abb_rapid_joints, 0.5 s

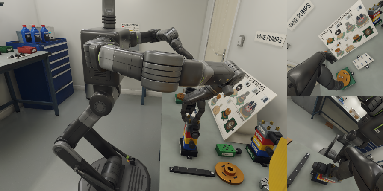R joints 96 47 -103 88 121 -105 -130, 391 -270 170, 1 0 -100, -99 14 -1, 9, tips 15 31 124, 15 67 126, 6 44 74, -10 40 66, -21 40 59. L joints 95 58 -84 132 62 -84 73, 414 190 247, 0 0 -100, -100 2 0, 72, tips 15 -3 125, 23 -90 126, 6 -91 126, -10 -40 66, -22 -39 59. Torso joints 316. Base. Camera 245 -865 530, -7 91 -41, 99 9 4
T_ROB_R: MoveAbsJ [96.3,46.9,-102.8,88.2,121.3,-105.2,-129.5], vmax, fine, tool0;
T_ROB_R: g_MoveTo 9.3;
T_ROB_R: Set_thumb [15.3,31.0,124.2];
T_ROB_R: Set_index [14.6,67.1,125.6];
T_ROB_R: Set_middle [6.5,43.6,74.0];
T_ROB_R: Set_ring [-9.6,40.0,65.8];
T_ROB_R: Set_little [-21.0,39.5,59.2];
T_ROB_L: MoveAbsJ [94.9,58.1,-83.8,131.9,61.9,-84.4,73.3], vmax, fine, tool0;
T_ROB_L: g_MoveTo 72.5;
T_ROB_L: Set_thumb [14.8,-2.9,124.6];
T_ROB_L: Set_index [23.3,-90.3,125.6];
T_ROB_L: Set_middle [5.9,-90.5,125.6];
T_ROB_L: Set_ring [-10.0,-40.1,65.9];
T_ROB_L: Set_little [-21.5,-39.3,59.1];
Set_torso [316.2];
Set_base [0.0,0.0,0.0];

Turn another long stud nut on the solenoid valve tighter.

T_ROB_R: MoveAbsJ [96.7,48.0,-103.8,87.9,123.4,-102.8,-126.4], vmax, fine, tool0;
T_ROB_R: g_MoveTo 2.6;
T_ROB_R: Set_thumb [15.4,37.6,124.3];
T_ROB_R: Set_index [12.6,65.1,124.6];
T_ROB_R: Set_middle [6.1,43.8,73.4];
T_ROB_R: Set_ring [-9.7,40.3,65.4];
T_ROB_R: Set_little [-20.8,39.5,59.2];
T_ROB_L: MoveAbsJ [94.7,58.1,-83.9,131.9,61.7,-84.3,73.4], vmax, fine, tool0;
T_ROB_L: g_MoveTo 72.6;
T_ROB_L: Set_thumb [14.9,-2.3,124.5];
T_ROB_L: Set_index [23.3,-90.6,125.6];
T_ROB_L: Set_middle [5.9,-90.7,125.7];
T_ROB_L: Set_ring [-10.1,-40.0,65.7];
T_ROB_L: Set_little [-21.0,-39.4,58.9];
Set_torso [317.5];
Set_base [0.1,0.0,0.0];
